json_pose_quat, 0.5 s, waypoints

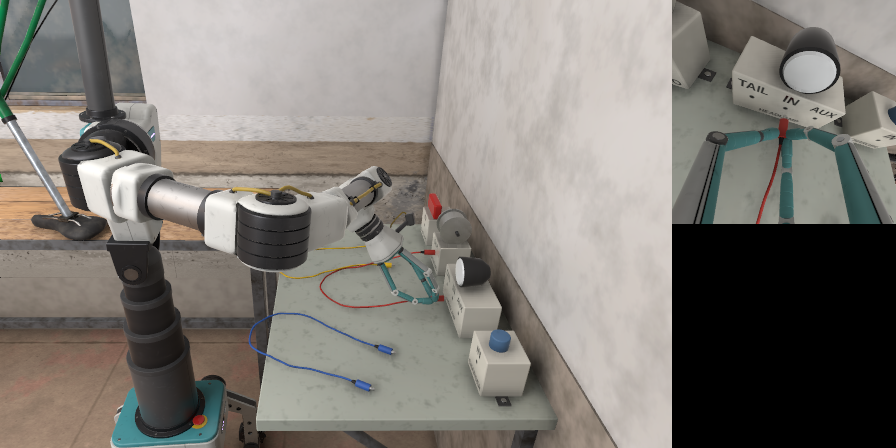R 683 -177 50, 64 -20 -74, -29 -96 1, 6, tips 0 -14 199, 8 4 199, -1 6 197. Base. Camera 384 -1026 696, 8 88 -47, 100 -9 1
{"arm": {"position": [0.683, -0.177, 0.050], "rotation": [0.056, 0.922, -0.137, 0.357], "gripper": 0.006, "thumb": [0.000, -0.014, 0.199], "index": [0.008, 0.004, 0.199], "middle": [-0.001, 0.006, 0.197]}, "base": [0.000, 0.000, 0.000]}

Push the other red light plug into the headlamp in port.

{"arm": {"position": [0.690, -0.175, 0.051], "rotation": [0.060, 0.920, -0.152, 0.357], "gripper": 0.000, "thumb": [0.000, 0.001, 0.194], "index": [-0.007, -0.007, 0.191], "middle": [0.010, -0.006, 0.191]}, "base": [-0.001, 0.000, 0.001]}
